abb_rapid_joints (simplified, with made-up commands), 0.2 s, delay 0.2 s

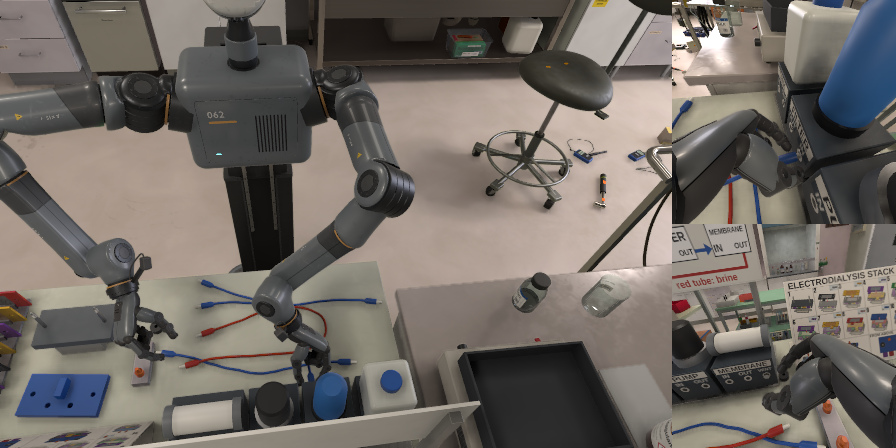R joints 75 91 -128 120 -48 -30 -162, 484 -228 1001, 28 62 -73, 90 -43 -1, 19, tips 26 20 124, 26 72 125, 6 40 65, -13 38 59. L joints 89 27 -127 101 54 -71 -139, 563 89 912, 60 -17 -78, 5 -97 25, 14, tips 27 -24 123, 26 -69 125, 6 -40 65, -13 -38 59. Torso joints 793. Base. Camera 918 37 1937, -61 14 -78, 15 99 6
T_ROB_R: MoveAbsJ [74.7,91.4,-128.2,119.9,-48.4,-29.8,-162.5], v10, fine, tool0;
T_ROB_R: g_MoveTo 19.2;
T_ROB_R: Set_thumb [25.9,20.4,124.1];
T_ROB_R: Set_index [25.8,71.9,124.7];
T_ROB_R: Set_middle [5.6,40.2,64.6];
T_ROB_R: Set_ring [-13.0,37.7,59.0];
T_ROB_L: MoveAbsJ [89.1,26.8,-126.7,101.0,54.0,-71.1,-138.9], v10, fine, tool0;
T_ROB_L: g_MoveTo 14.5;
T_ROB_L: Set_thumb [26.9,-23.6,123.0];
T_ROB_L: Set_index [25.5,-69.2,125.1];
T_ROB_L: Set_middle [5.6,-40.0,64.9];
T_ROB_L: Set_ring [-13.0,-37.6,59.1];
Set_torso [792.6];
Set_base [0.0,0.0,0.0];

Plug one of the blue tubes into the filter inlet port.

T_ROB_R: MoveAbsJ [74.7,91.4,-128.2,120.0,-48.3,-29.9,-162.6], v10, fine, tool0;
T_ROB_R: g_MoveTo 19.1;
T_ROB_R: Set_thumb [26.0,20.5,124.0];
T_ROB_R: Set_index [26.1,71.5,125.1];
T_ROB_R: Set_middle [5.6,40.3,64.5];
T_ROB_R: Set_ring [-12.7,37.7,58.9];
T_ROB_L: MoveAbsJ [89.1,27.0,-126.8,101.1,53.9,-71.0,-138.9], v10, fine, tool0;
T_ROB_L: g_MoveTo 14.3;
T_ROB_L: Set_thumb [25.8,-23.6,123.8];
T_ROB_L: Set_index [25.2,-69.0,125.1];
T_ROB_L: Set_middle [5.6,-40.0,64.8];
T_ROB_L: Set_ring [-12.7,-37.6,59.8];
